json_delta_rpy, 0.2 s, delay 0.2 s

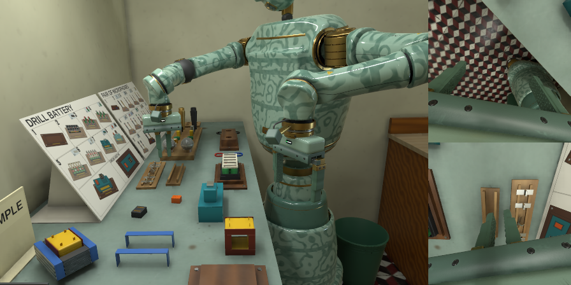R 550 5 900, 0 0 -100, 97 -25 0, 16. L 379 400 901, 0 0 -100, 0 -100 0, 110. Base. Camera 828 879 1198, -44 -85 -29, -88 47 -3

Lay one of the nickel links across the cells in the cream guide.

{"right": {"position": {"x": -0.2, "y": -0.4, "z": 0.1}}, "left": {"position": {"x": -0.2, "y": -0.4, "z": 0.2}}, "base": {"forward": 3.9, "left": 10.3, "turn_left": -1.1}}
